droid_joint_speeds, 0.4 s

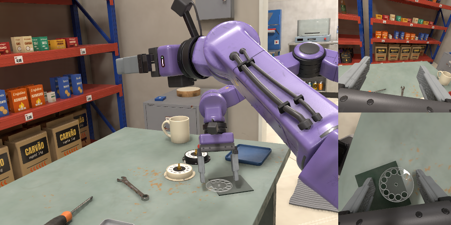R joints 107 9 59 72 121 75 -99, 516 47 33, -22 35 -91, 85 53 0, 82. L joints 151 89 57 127 49 45 29, 551 303 381, 97 -24 -10, -24 -97 -5, 94. Torso joints 637. Camera 169 807 444, 53 -81 -25, -84 -53 -6

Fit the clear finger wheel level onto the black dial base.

[-0.03, -0.01, 0.00, -0.01, -0.01, -0.02, 0.00, 0.13, 0.00, 0.00, 0.00, 0.00, 0.00, 0.00, 0.00, 0.00, 0.000]
